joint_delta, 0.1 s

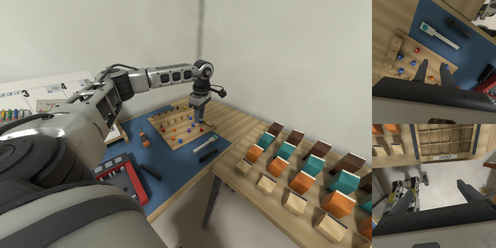R joints 34 101 -13 119 -71 103 -153, 294 -407 247, 0 0 -100, 0 -100 0, 110. L joints 90 52 -87 82 -90 93 -53, 506 313 137, -1 0 -100, -99 -10 1, 31. Torso joints 394. Base. Head 40 37. Camera 106 56 461, 61 51 -61, 64 -77 0

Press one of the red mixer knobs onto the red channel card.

L495415500315485490595500 B500500500
